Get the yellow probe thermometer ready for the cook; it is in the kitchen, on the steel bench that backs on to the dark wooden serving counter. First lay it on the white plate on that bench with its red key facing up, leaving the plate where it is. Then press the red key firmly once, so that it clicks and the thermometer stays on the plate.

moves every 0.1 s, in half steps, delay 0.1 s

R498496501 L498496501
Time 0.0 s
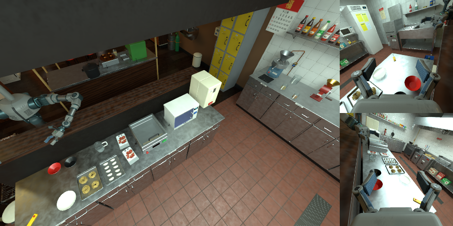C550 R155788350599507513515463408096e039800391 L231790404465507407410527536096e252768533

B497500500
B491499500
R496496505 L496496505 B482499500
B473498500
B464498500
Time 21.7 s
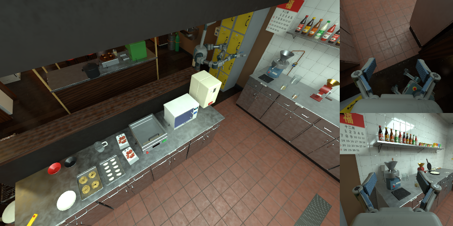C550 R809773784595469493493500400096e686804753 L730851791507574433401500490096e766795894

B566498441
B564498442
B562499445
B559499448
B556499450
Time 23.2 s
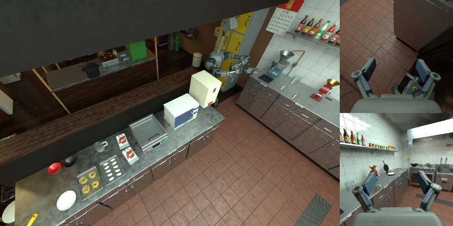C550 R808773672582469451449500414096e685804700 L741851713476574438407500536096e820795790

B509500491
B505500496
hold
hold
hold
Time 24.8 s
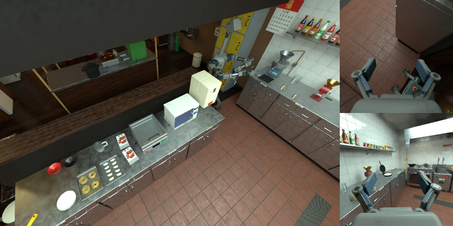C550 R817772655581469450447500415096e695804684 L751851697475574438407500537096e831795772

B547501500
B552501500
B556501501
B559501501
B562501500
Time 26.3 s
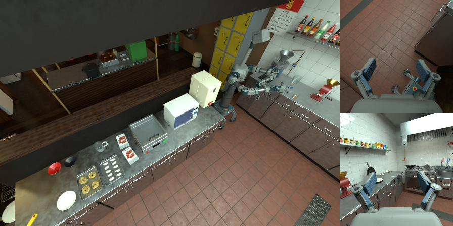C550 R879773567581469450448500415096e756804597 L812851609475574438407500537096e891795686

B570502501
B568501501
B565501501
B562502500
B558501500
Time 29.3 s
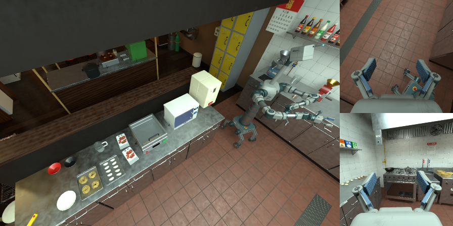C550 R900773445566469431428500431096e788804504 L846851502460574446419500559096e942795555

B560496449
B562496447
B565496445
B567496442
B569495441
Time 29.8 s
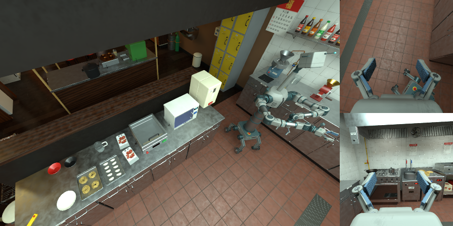C550 R871773402550469419415500447096e774804483 L830851470450574455433500574096e935795502

B570495440
B572495438
B573495437
B574495437
B574495436
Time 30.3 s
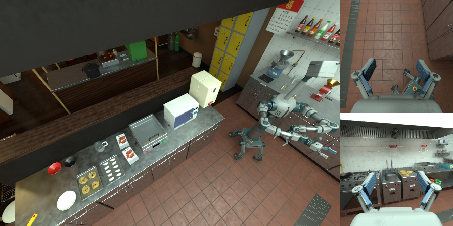C550 R828773362530469410405500468096e752804464 L804851437441574468453500588096e913795444

B575494436
B575494436
B575495436
B574495436
B573495437
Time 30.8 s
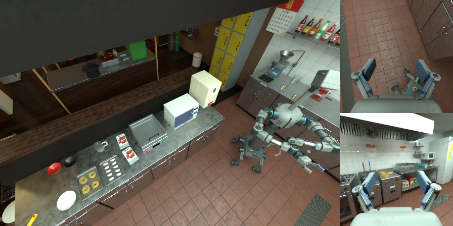C550 R774773333507469405400500492096e725804450 L769851411435574484475500597096e877795392

B572495438
B571495440
B569495441
B567495442
B564496444
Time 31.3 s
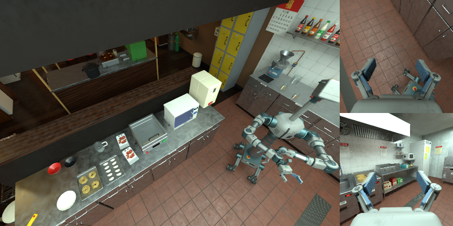C550 R719773317486469406401500515096e698804443 L732851395433574499498500600096e832795352

B562496447
B560496449
B557497451
B553497454
B550497457
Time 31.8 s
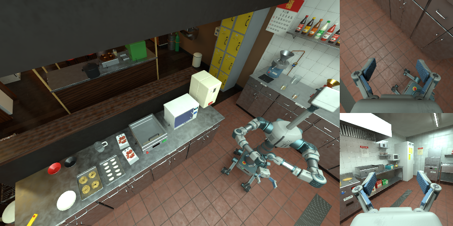C550 R671773315468469410406500534096e675804441 L699851389434574512517500599096e789795327

B547498460
B543498463
B539498467
B535499470
B530499474
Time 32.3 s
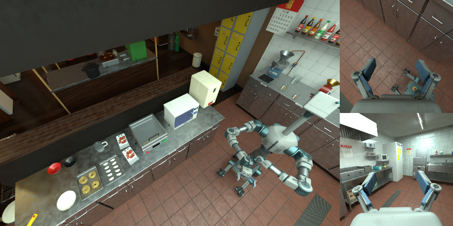C550 R637773319456469416411500546096e658804443 L674851388436574520530500595096e756795314

B526499477
B522499481
B518500485
B513500489
B508500493
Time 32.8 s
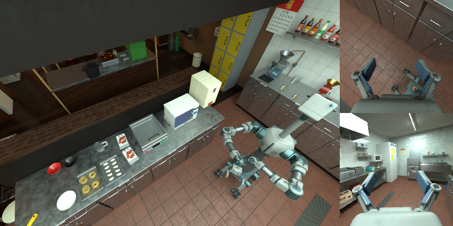C550 R621773322450469419415500552096e650804445 L663851389438575525537500593096e739795309

hold
hold
hold
hold
hold
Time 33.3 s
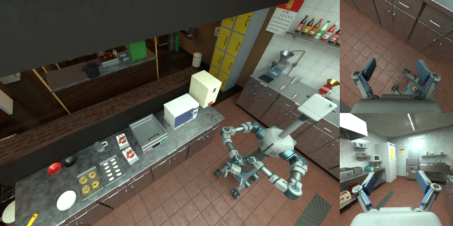C550 R620772323450469419415500553096e649804445 L662851389438574525537500593096e738795309

hold
hold
hold
B501500500
B505500500
B509500500
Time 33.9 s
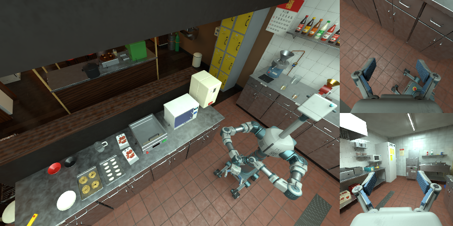C550 R620772323450469419415500552096e649804445 L662851389438574525537500593096e737795309

B513500500
B517500500
B521500500
B524500500
B528500500
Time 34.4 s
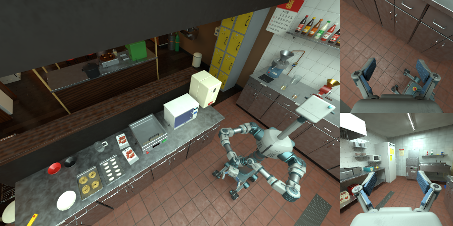C550 R612773318450469419415500553096e641804439 L654851384438574525537500593096e729795303

B532501500
B535501500
B539500499
B542500499
B545500500
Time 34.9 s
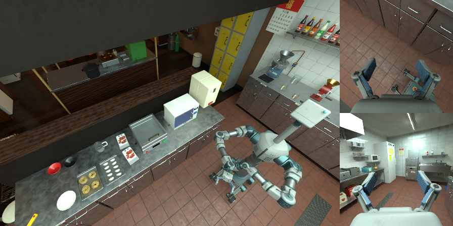C550 R597772307450469419415500553096e624804428 L639851374438574525537500593096e712795292

B549500500
B552500500
B554501500
B557501500
B560500499
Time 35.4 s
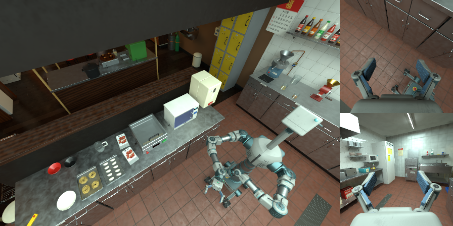C550 R573773292450469419415500553096e600804412 L615851358438574525537500593096e688795276

B562500499
B564501500
B566501500
B568500500
B570500500
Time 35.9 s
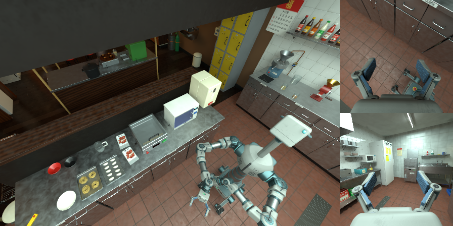C550 R544773273450469419415500553096e571804393 L586851339438574525537500593096e659795257

B572500500
B573501499
B573501499
B574501500
B575500500
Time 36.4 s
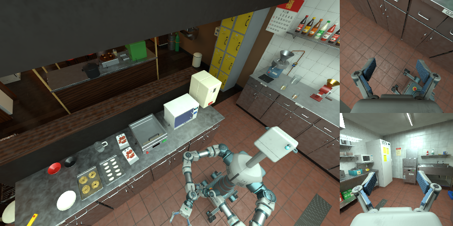C550 R511773251450469419415500553096e538804371 L553851317438574525538500593096e625795235

B576500500
B576500500
B576501499
B576501499
B575501500
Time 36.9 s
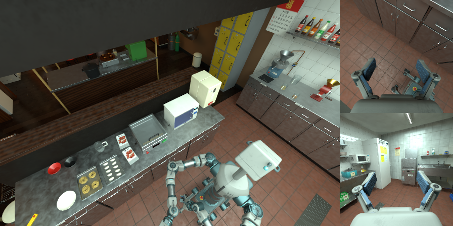C550 R476773228449469419415500553096e503804348 L519851295438574525538500593096e590795212

B574500500
B574500500
B573500500
B572501499
B570501499
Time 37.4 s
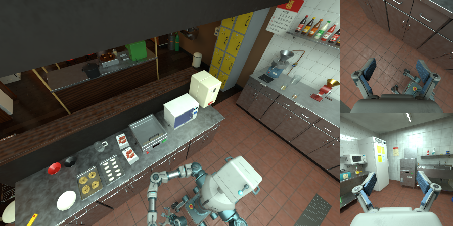C550 R442773206449469419415500553096e469804326 L485851272438574525538500593096e557795190

B569500500
B567500500
B565500500
B562501500
B560501499
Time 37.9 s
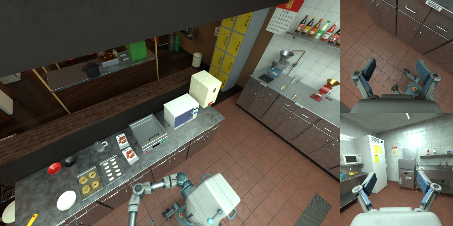C550 R411773186449469419415500553096e439804307 L454851252438574525538500593096e526795170

B558500499
B556500500
B552500500
B549500500
B546500500
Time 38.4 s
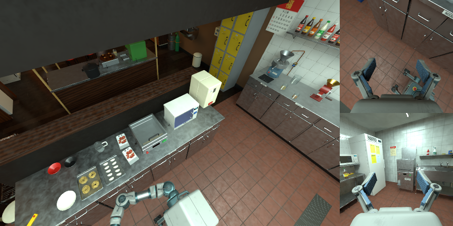C550 R385773170449469419415500553096e414804291 L428851236438574526538500592096e501795154

B543501500
B540501500
B537500500
B533500500
B529500499
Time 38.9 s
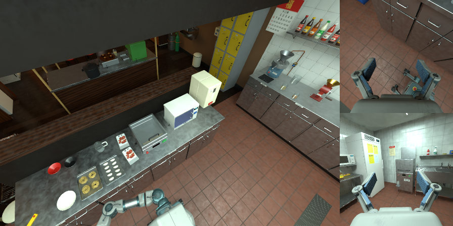C550 R367773157449469419415500553096e396804279 L410851223438574526538500593096e484795142

B525500499
B521500500
B518500500
B514500500
B510500500
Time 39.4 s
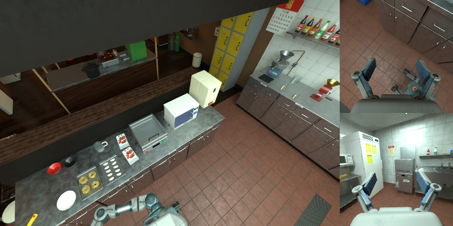C550 R357773151449469420415500553096e387804273 L400851217438574526538500592096e474795136

B506500500
hold
B503502497
B507504492
B512506486
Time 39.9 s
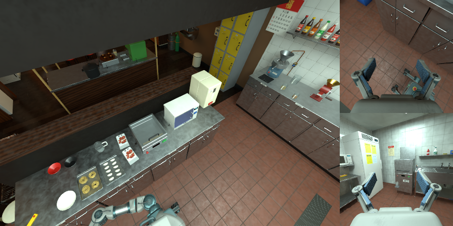C550 R354772151449469420416500554096e385804272 L397851216438574526539500592096e471795134

B516508481
B521511476
B526513471
B531514465
B535516460
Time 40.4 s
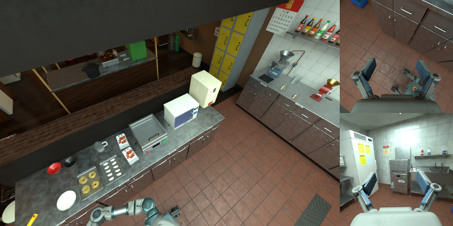C550 R340772154442469425421500561096e381804272 L388851215441574531547500588096e452795127

B539518456
B543519452
B547521448
B550523443
B554524439
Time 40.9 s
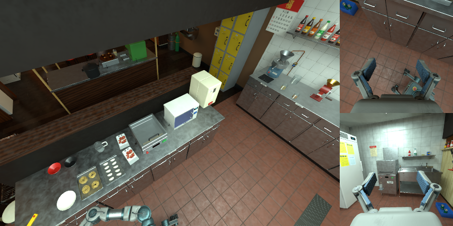C550 R310773165429469437433500574096e372804274 L369851217448574541562500579096e415795118

B557525437
B559526434
B561526431
B564527429
B566528428
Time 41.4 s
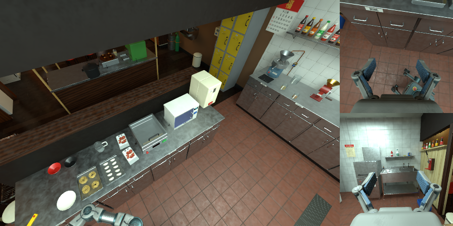C550 R274773188416469456454500589096e361804280 L345851224460574553580500561096e363795118

B566528426
B567529425
B568529424
B569529424
B568529424
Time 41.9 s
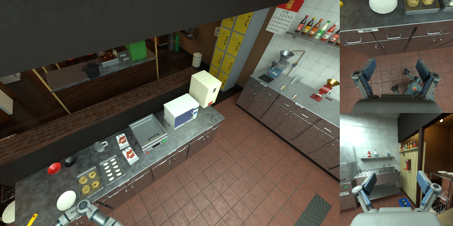C550 R242773225407469482481500598096e351804289 L319851239476574563593500536096e307795133

B567529425
B567528426
B566528427
B564527428
B562526431
